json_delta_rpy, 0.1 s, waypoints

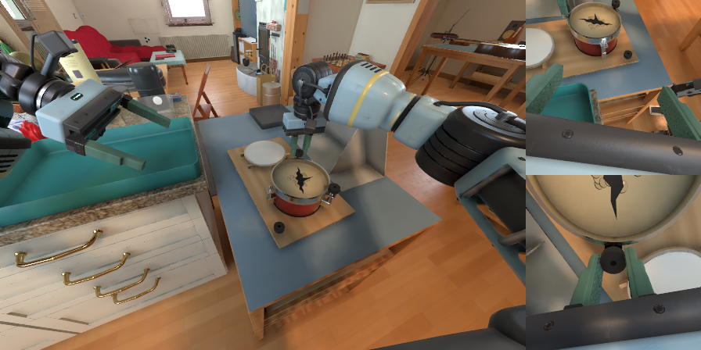R 660 -184 120, 0 0 -100, -4 100 0, 27. L 527 157 275, -6 -83 -56, -99 13 -10, 110. Base. Head -7 44. Camera 221 -11 454, 72 -9 -69, -13 -99 0

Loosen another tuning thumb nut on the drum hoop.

{"right": {"position": {"x": 0.2, "y": 0.1, "z": 0.0}, "rotation": {"roll": 0.0, "pitch": 0.0, "yaw": 17.0}, "grip": 0.33}, "left": {"position": {"x": -0.1, "y": 0.0, "z": 0.1}}, "base": {"forward": 0.3, "left": 0.0, "turn_left": 0.0}}
